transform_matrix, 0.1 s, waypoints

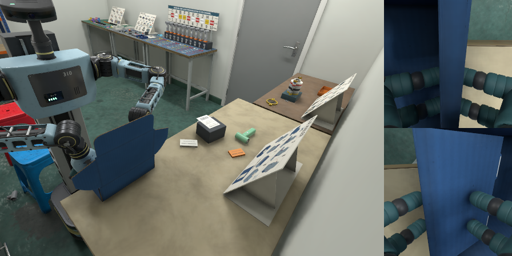R 480 -81 860, 0 17 -98, 2 98 17, 44, tips 19 -31 115, 19 30 114, -19 30 114, -19 -32 115. L 482 131 816, 0 0 -100, 1 100 0, 4, tips 19 11 107, 19 -9 105, -19 -9 105, -19 10 106. Base. Camera 1045 -247 1460, -50 64 -58, 75 65 7
right matrix: -1.000 0.019 0.003 0.480 0.019 0.985 0.174 -0.081 0.000 0.174 -0.985 0.860; gripper: 0.044; thumb: 0.019 -0.031 0.115; index: 0.019 0.030 0.114; middle: -0.019 0.030 0.114; ring: -0.019 -0.032 0.115
left matrix: -1.000 0.010 -0.004 0.482 0.010 1.000 -0.002 0.131 0.004 -0.002 -1.000 0.816; gripper: 0.004; thumb: 0.019 0.011 0.107; index: 0.019 -0.009 0.105; middle: -0.019 -0.009 0.105; ring: -0.019 0.010 0.106
base: 0.000 0.000 0.000

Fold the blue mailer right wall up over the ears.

right matrix: -1.000 0.020 0.002 0.480 0.020 0.994 0.106 -0.083 0.000 0.106 -0.994 0.840; gripper: 0.041; thumb: 0.019 -0.028 0.114; index: 0.019 0.028 0.114; middle: -0.019 0.027 0.114; ring: -0.019 -0.028 0.114
left matrix: -1.000 -0.003 -0.007 0.482 -0.003 1.000 0.002 0.130 0.007 0.002 -1.000 0.816; gripper: 0.000; thumb: 0.019 0.006 0.104; index: 0.019 -0.001 0.099; middle: -0.019 0.001 0.097; ring: -0.019 -0.001 0.097
base: -0.001 0.000 0.001
